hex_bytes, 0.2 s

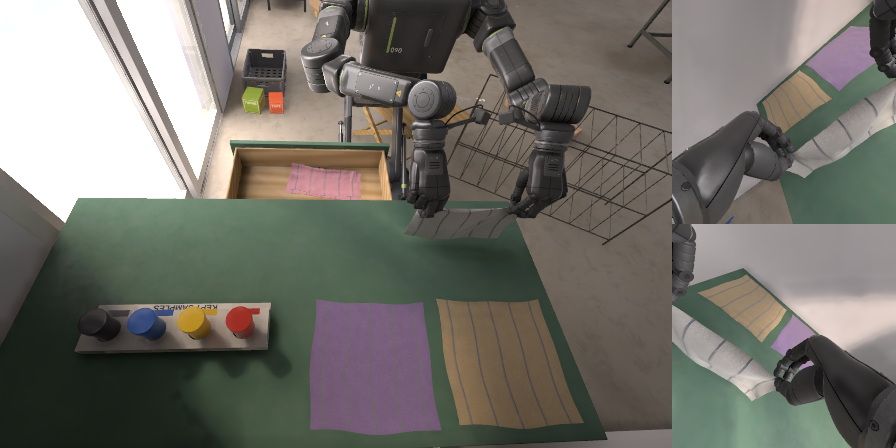R 228 547 413, 2 100 -1, 9 -1 -100, 0, tips 16 40 122, 24 53 124, 6 52 123, -10 43 56, -22 42 51. L 431 547 419, -2 100 -1, 4 1 100, 0, tips 16 -40 123, 24 -52 125, 6 -51 124, -10 -43 56, -22 -42 51. Base. Camera 1529, 5 83 55, 100 -6 0

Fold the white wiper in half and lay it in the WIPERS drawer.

7F380280380280B800FFF80080080080080080080080080080080080080080080080D7F7803800800800FFF80080080080080080080080080080080080080080080089D57E7FB
